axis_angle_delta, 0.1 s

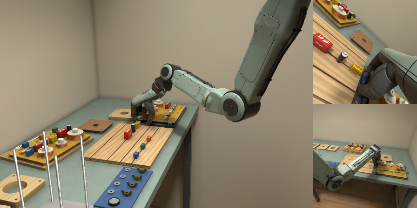R 628 -209 20, 3 -9 -100, 99 10 3, 11, tips 19 35 148, 21 77 150, 9 53 78, -13 50 69. Camera 57 906 503, 39 -87 -30, -91 -41 -1

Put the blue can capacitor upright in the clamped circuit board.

position: 0.0 -0.1 0.8; rotation: -0.09 -0.96 -0.25 0.1; gripper: 0.0; thumb: 0.0 0.4 -0.1; index: 0.0 -0.3 -0.1; middle: 0.0 0.0 0.0; ring: 0.0 0.0 0.0
